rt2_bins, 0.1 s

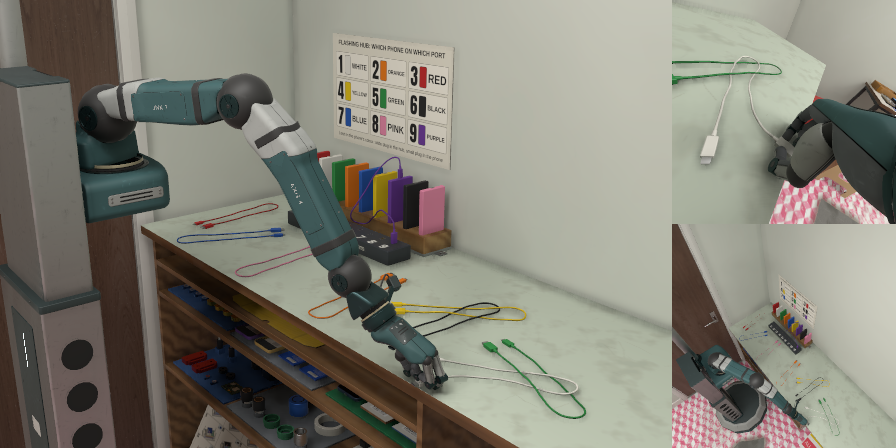R 347 -622 -5, 27 -2 -96, 6 -100 4, 4, tips 19 32 105, 18 60 108, 6 43 71. Base. Camera -550 -1573 732, 56 76 -32, 80 -60 -1

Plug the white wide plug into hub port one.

0 128 128 129 127 137 138 252 128 128 128 128 128 128 128 128 128 128 128 128
